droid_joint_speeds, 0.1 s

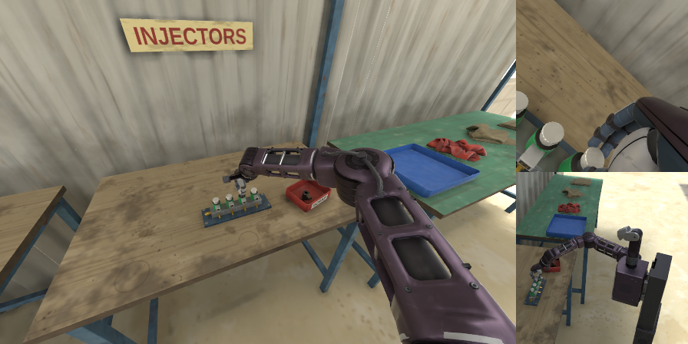R joints 97 16 -112 71 74 -46 52, 643 -6 946, 0 0 -100, 97 26 0, 16, tips 13 23 104, 21 52 106, 5 52 105, -8 36 47, -18 35 43. Torso joints 652. Base. Camera 139 -11 1389, 80 -9 -59, -11 -99 0

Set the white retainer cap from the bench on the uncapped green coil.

[-0.04, -0.01, 0.00, -0.02, -0.03, 0.02, 0.01, 0.98, 0.000, 0.000, 0.000, 0.000, 0.000, 0.000, 0.000, 0.000, 0.000, 0.000, 0.000, 0.000, 0.000, 0.000, 0.000, 0.000, 0.000, 0.000, 0.00]
